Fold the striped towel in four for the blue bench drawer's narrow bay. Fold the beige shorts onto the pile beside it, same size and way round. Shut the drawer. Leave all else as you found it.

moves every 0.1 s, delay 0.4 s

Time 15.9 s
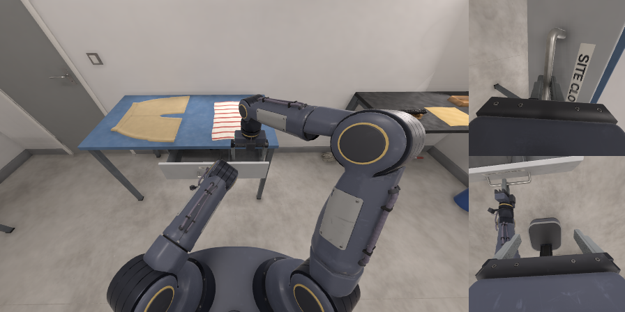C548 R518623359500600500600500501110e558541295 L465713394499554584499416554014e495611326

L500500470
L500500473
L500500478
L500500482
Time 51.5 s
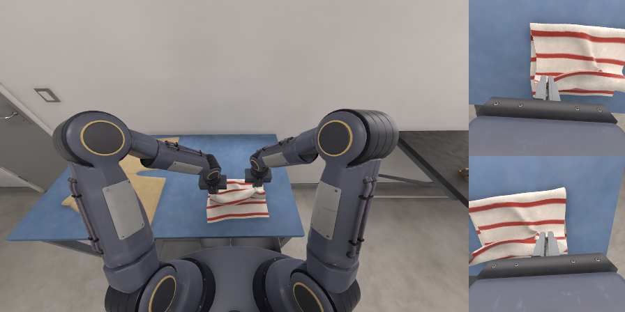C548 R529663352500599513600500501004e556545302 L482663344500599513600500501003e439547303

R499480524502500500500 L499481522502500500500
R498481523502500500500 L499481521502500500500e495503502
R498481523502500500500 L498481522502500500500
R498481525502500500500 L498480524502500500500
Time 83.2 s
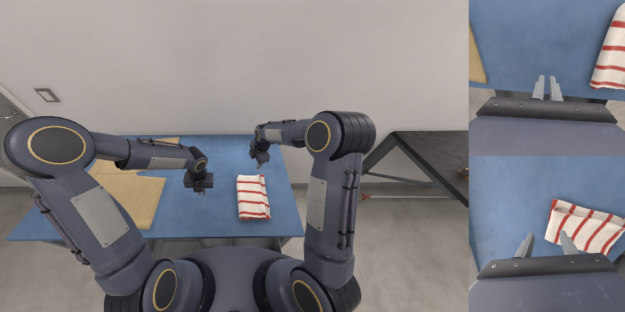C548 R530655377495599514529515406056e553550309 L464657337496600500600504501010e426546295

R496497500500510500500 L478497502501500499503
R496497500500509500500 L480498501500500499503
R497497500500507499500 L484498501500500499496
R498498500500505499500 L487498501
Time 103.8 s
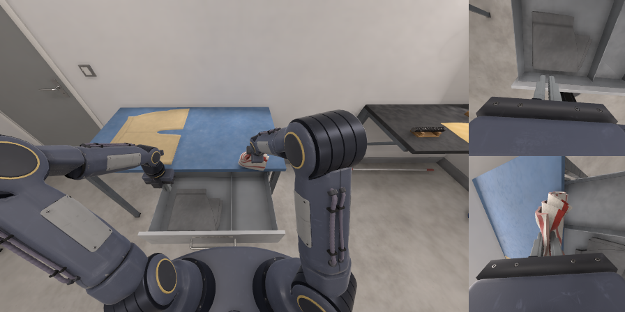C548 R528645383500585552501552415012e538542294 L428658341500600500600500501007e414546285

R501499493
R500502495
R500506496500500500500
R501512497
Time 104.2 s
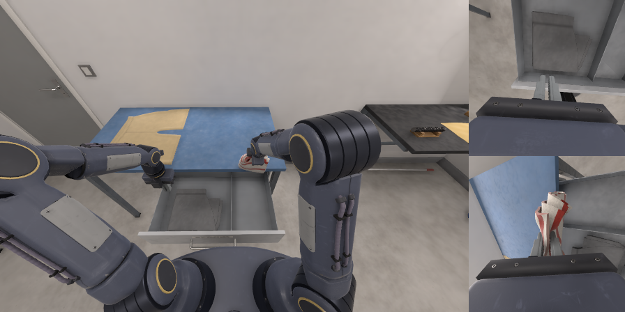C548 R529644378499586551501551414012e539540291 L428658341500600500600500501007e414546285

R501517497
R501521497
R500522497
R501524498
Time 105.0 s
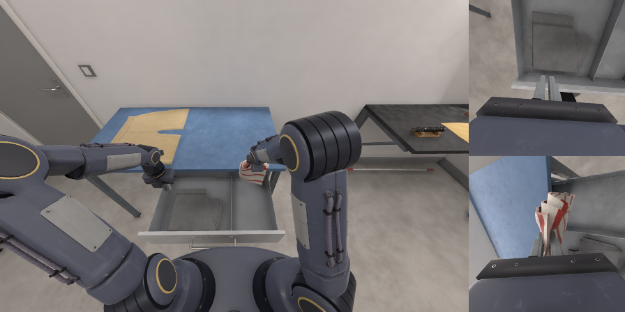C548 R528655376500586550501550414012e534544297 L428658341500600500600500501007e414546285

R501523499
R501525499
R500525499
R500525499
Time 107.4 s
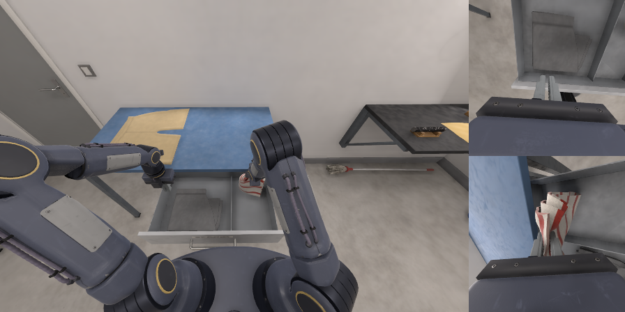C548 R529681376500586550501550414012e526560312 L428658341500600500600500501007e414546285

hold
hold
hold
hold
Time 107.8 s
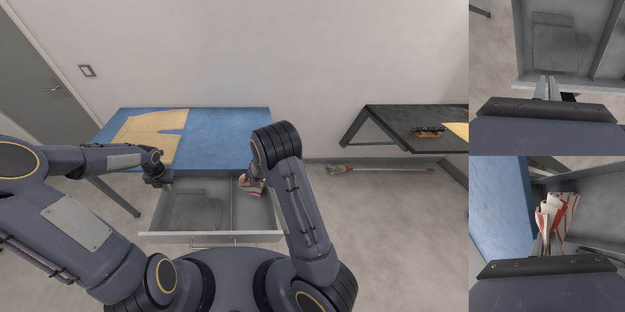C548 R529681376500586550501550414012e526560312 L428658341500600500600500501007e414546285

hold
hold
hold
hold
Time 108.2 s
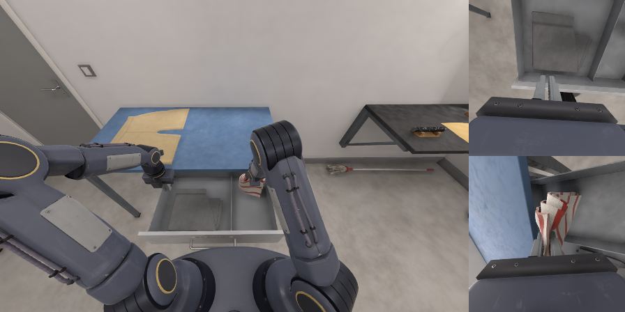C548 R529681376500586550501550414012e526560312 L428658341500600500600500501007e414546285

hold
R500504501504500500500
R500508502508500500500
R500509502510500500500e475518502
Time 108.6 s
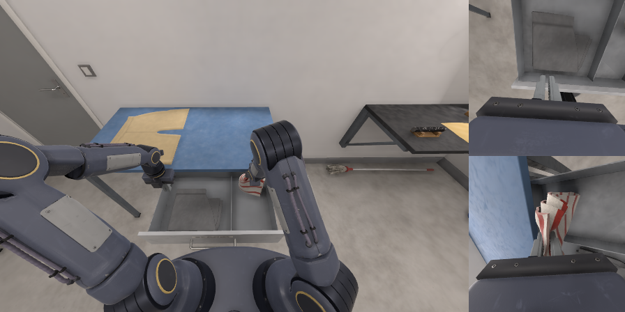C548 R529681376500586550501550414012e526560312 L428658341500600500600500501007e414546285

R501508502511500501500e475519501
R501507502511500501500
R501507501510500500500
R501505498507500500500
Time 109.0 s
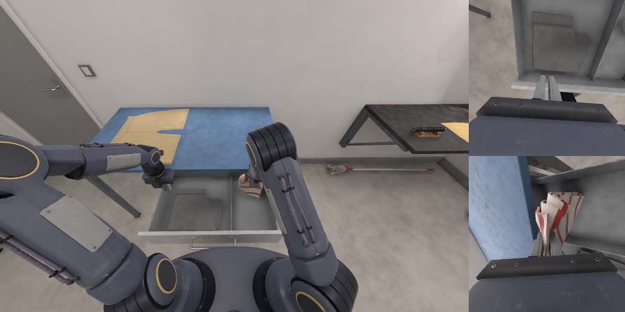C548 R528684376500583556501556417012e520564313 L428658341500600500600500501007e414546285

R501505494
R502505490
R501506486
R500505483
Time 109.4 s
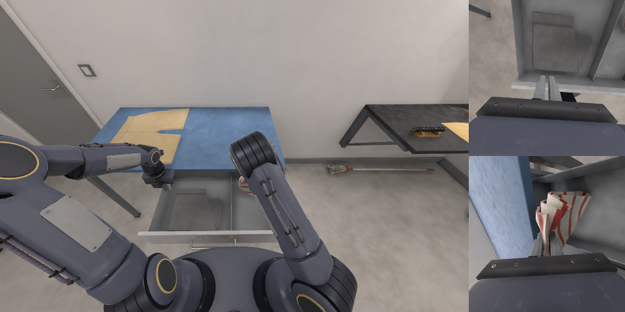C548 R528687377499575566501566425011e512571313 L428658341500600500600500501007e414546285

R501505482
R501504483e489506496
R501505483
R501505484500500500500
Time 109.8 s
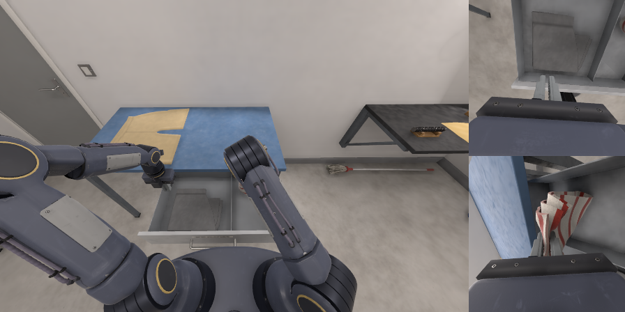C548 R529690372499574567501567426011e510573313 L428658341500600500600500501007e414546285

R501505485499500500500
R501504485499500500500
R501504484498500500500
R501505485498500500500
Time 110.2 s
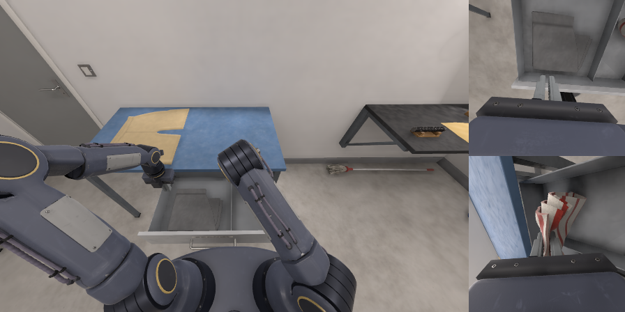C548 R529692366499574567501567426011e507575312 L428658341500600500600500501007e414546285

R501505486498500500500
R501506487498500500500
R501507488498500500500
R501508488496500500500
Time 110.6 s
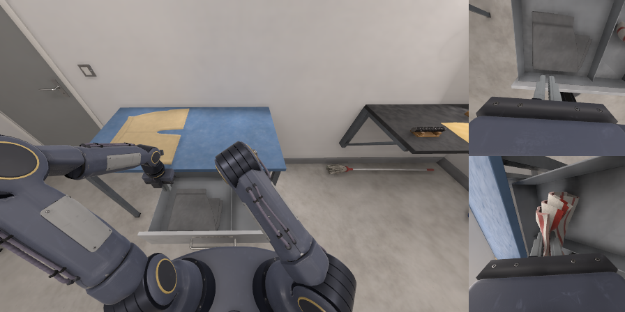C548 R529694359499577564501564423011e506575312 L428658341500600500600500501007e414546285

R501509488494500500500e501502503
R501510489493500500500
R501512490493500500500
R501514490493500500500
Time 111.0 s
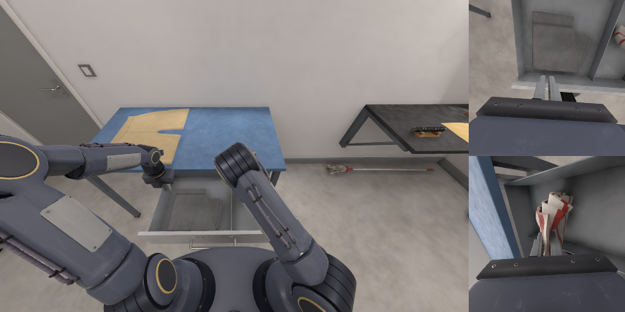C548 R529697354499579562501562421011e505577312 L428658341500600500600500501007e414546285

R501515490493500500500
R500515491493500500500
R501515492493500500500
R501509495
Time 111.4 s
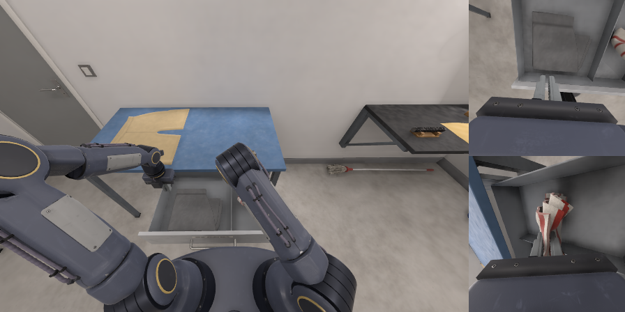C548 R529702350500584554501554416011e507579315 L428658341500600500600500501007e414546285

R501503497
R501500499499500500500
R501499499
hold
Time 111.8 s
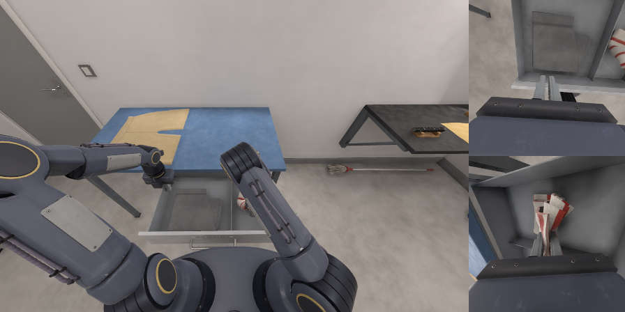C548 R529709347500589546501546411011e509581318 L428658341500600500600500501007e414546285

hold
hold
hold
hold
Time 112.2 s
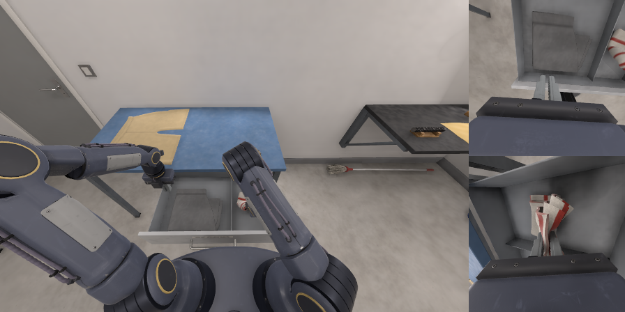C548 R529709347500589545501545411011e510581318 L428658341500600500600500501007e414546285

hold
R501505495497500500500
R501510492494500500500
R501513490492500500500
R501513490491500500500
R500513490491500500500
R501513490492500500500
R501513490492500500500
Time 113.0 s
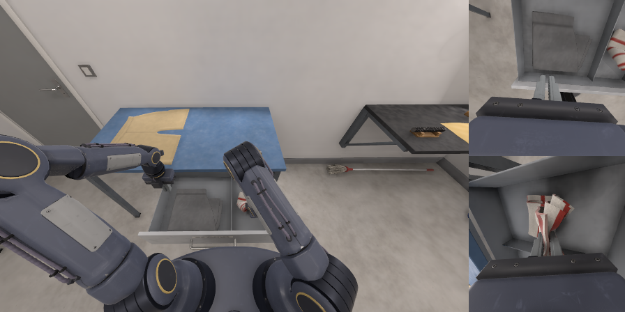C548 R529712345500591541501541409011e512582320 L428658341500600500600500501007e414546285

R501513490492500500500
R501513491492500500500
R500513491493500501500
R501513491493500501500
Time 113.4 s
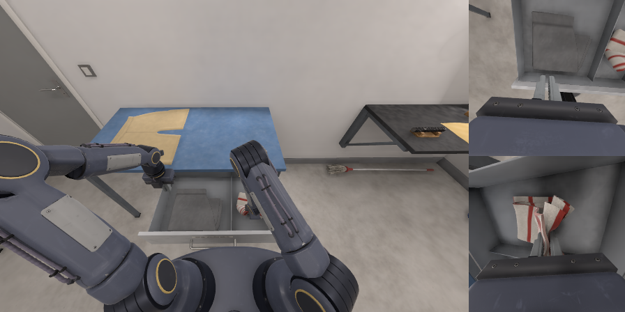C548 R529718341500595530501530405011e516585324 L428658341500600500600500501007e414546285

R501513491493500500500
R501513491493500500500
R501513491493500500500
R500513491493500500500
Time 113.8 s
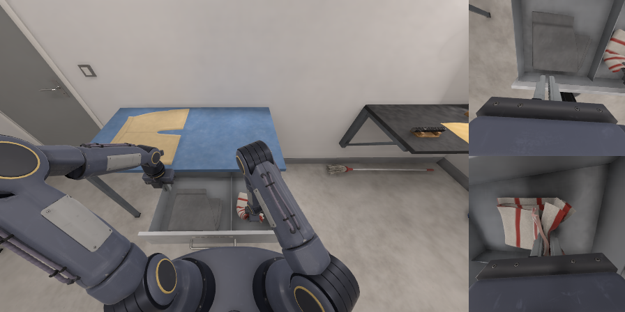C548 R529723338500598520501520402011e521589328 L428658341500600500600500501007e414546285

R500512492493501500500
R501507495
R501503497498500500500
hold
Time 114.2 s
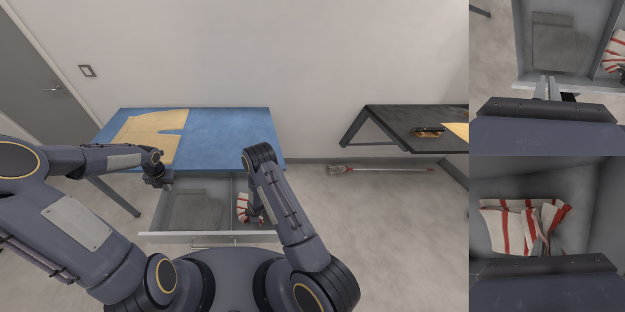C548 R529729334500599510501510401011e524593330 L428658341500600500600500501007e414546285

R500499499500500500500
hold
hold
hold
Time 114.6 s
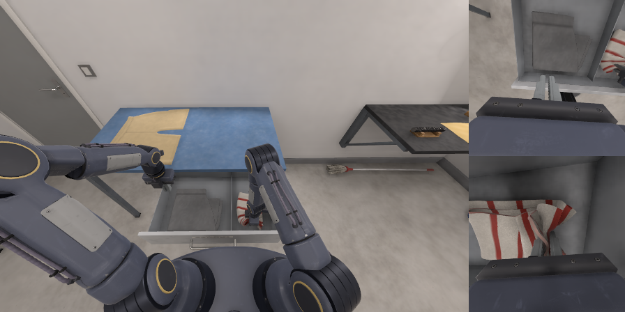C548 R529732333500600505501505400011e526595331 L428658341500600500600500501007e414546285

R501499498499500500539
R501499497498500500500
R501499497497500500500
hold
R501499498498500500500
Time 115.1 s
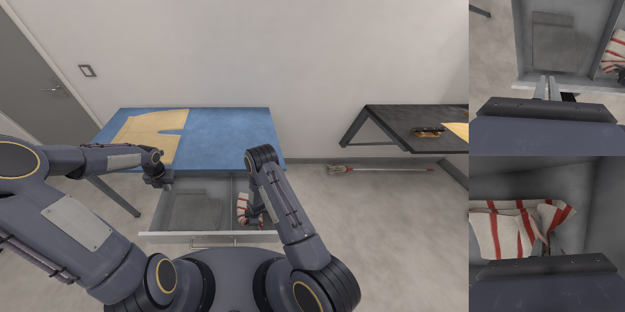C548 R529732333500600506501506400011e525595331 L428658341500600500600500501007e414546285

R501499498498500500500
R500499498498500500500
R500498498
R501495498499500500500
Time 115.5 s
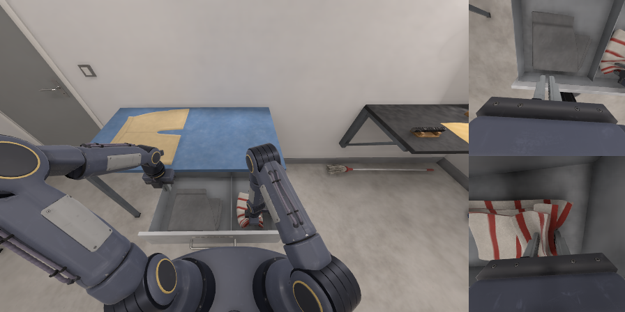C548 R529731332500600503501503400045e527594332 L428658341500600500600500501007e414546285

R501492498
R500488499
R500484499
R501481498
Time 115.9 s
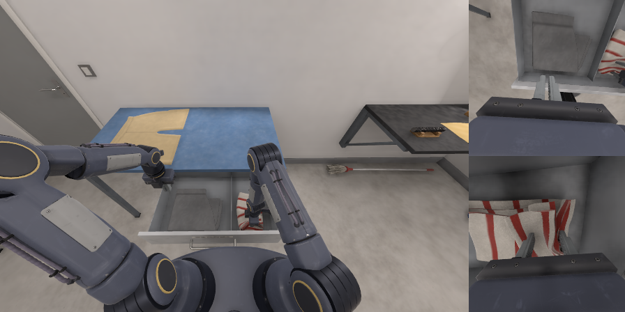C548 R529731331500600500501500400050e528594332 L428658341500600500600500501007e414546285

R501479498
R500478499
R500478500
R501478499
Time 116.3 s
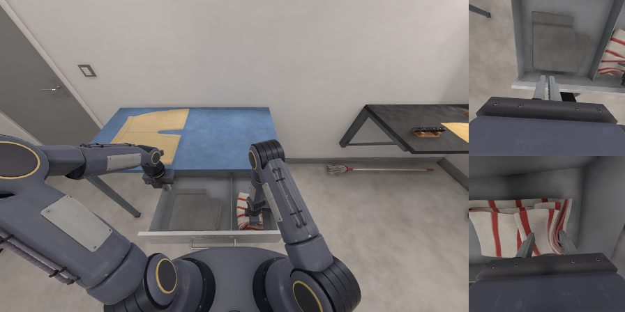C548 R529724331500600500501500400050e529587330 L428658341500600500600500501007e414546285

R501478500
R501476501
R501476502
R501475503e512478489
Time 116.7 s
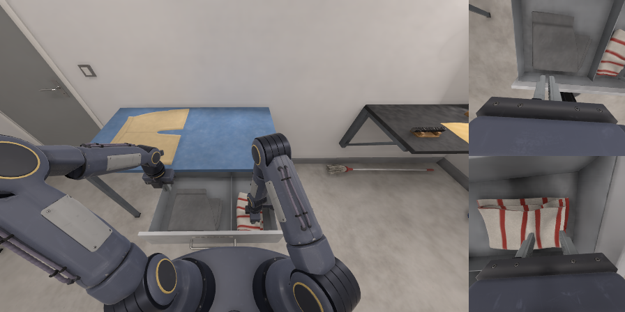C548 R529715331500600500501500400050e530578327 L428658341500600500600500501007e414546285

R500474503
R501473504
R500472505
R500471506
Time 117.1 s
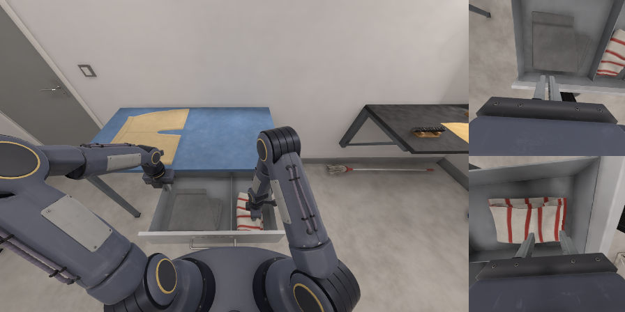C548 R529705332500600500501500400050e534569323 L428658341500600500600500501007e414546285

R500470507
R501469507
R501467508
R501467508
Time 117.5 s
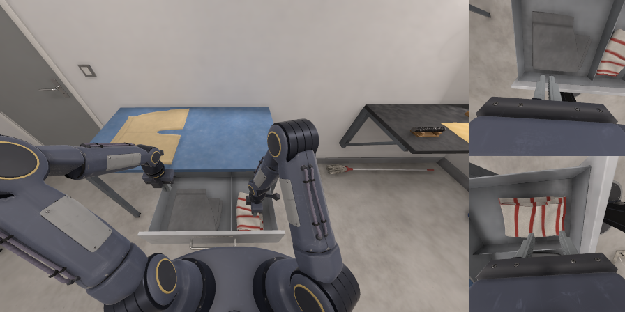C548 R529693334500600500501500400050e538559316 L428658341500600500600500501007e414546285

R501469508
R500481504
R500493501
hold
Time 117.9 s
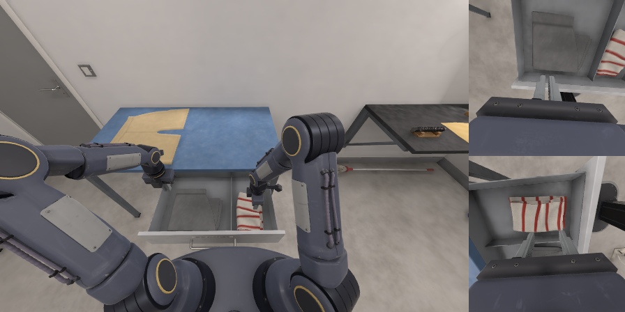C548 R529680338500600500501500400050e544550308 L428658341500600500600500501007e414546285

hold
R504518506500500500494
R507536512500500500488e497527532
R509546515
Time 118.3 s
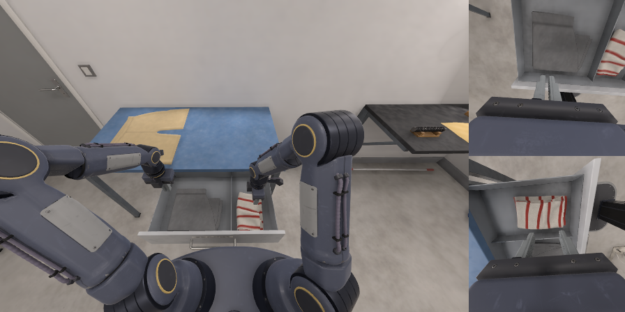C548 R529675339500600500501500400050e545547305 L428658341500600500600500501007e414546285

R508543514501500501482
R508541513
R507537512501500500492
R507537512
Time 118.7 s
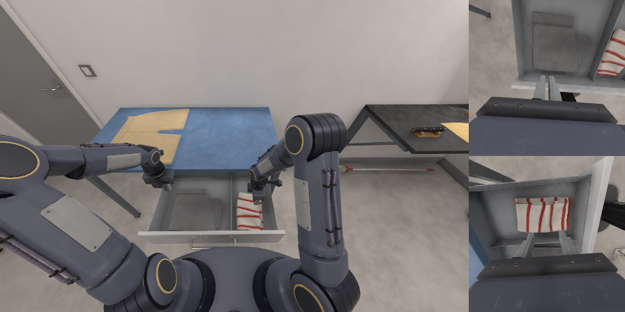C548 R531687344500600500501500400049e544557315 L428658341500600500600500501007e414546285

R506534511500500500494
R505532509
R504529508500500500494
R504527506
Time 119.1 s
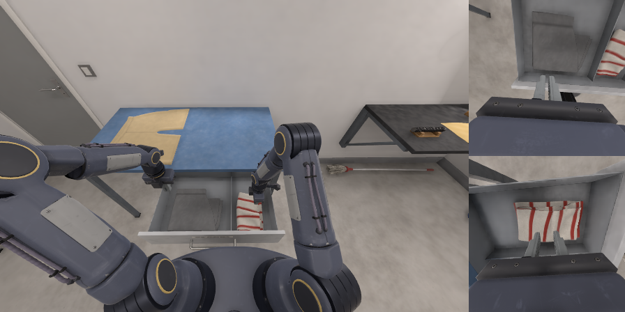C548 R534704349500600500501500400026e543571326 L428658341500600500600500501007e414546285

R503525506501500500495
R503523504
R502521503
R501518501
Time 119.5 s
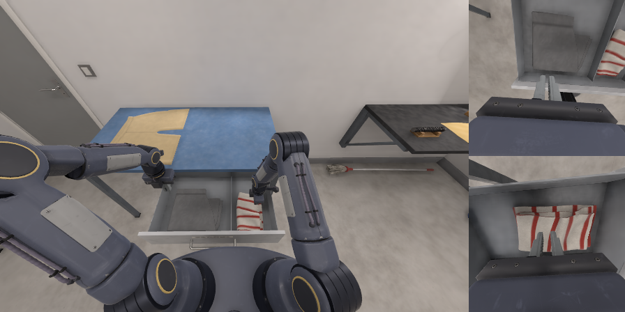C548 R535717353500600499501499400014e543583332 L428658341500600500600500501007e414546285

R500517500
R500515501
R501514500
R501513500
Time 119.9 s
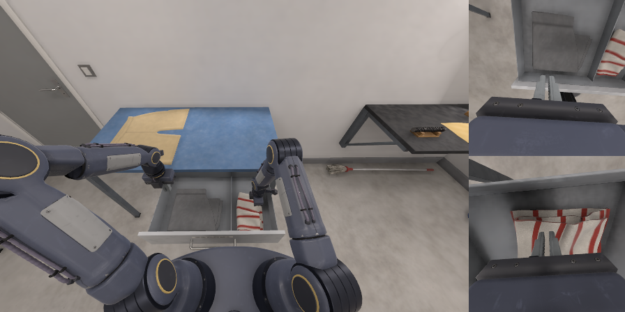C548 R536727355500600500501500400009e543592335 L428658341500600500600500501007e414546285

R501511500
R500510500
R500507499
R500504499500500501497
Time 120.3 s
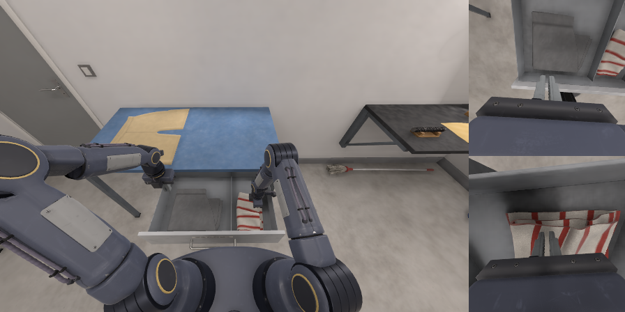C548 R536733355500600500501500400009e542598336 L428658341500600500600500501007e414546285

hold
R500500499500500500500
hold
R501501499500500500507
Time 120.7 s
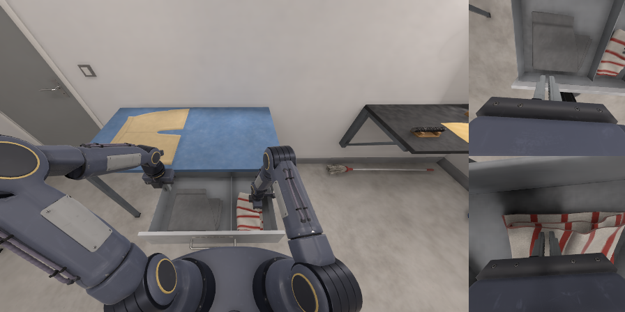C548 R536736355500600500501500400009e542601337 L428658341500600500600500501007e414546285

hold
hold
hold
hold
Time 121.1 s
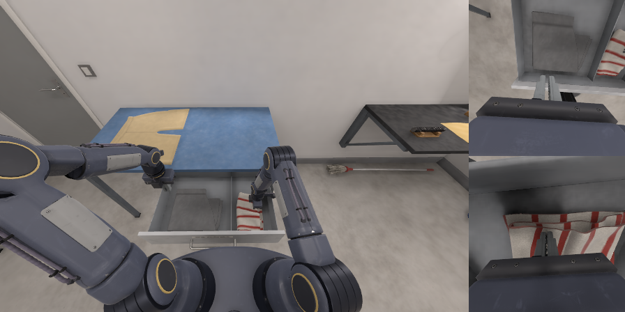C548 R536736355500600500501500400002e542601337 L428658341500600500600500501007e414546285

hold
R500502499
R500504500
hold
